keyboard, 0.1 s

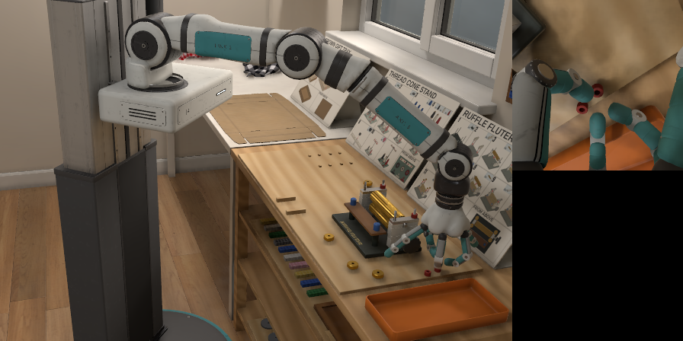R 444 757 1231, 1 100 0, 25 0 -97, 24, tips 0 -20 132, 112 -37 129, 11 16 132, -12 16 133, -112 -37 129. Base. Camera 792, 1 40 92, 100 -3 0

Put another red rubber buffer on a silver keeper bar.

> f8
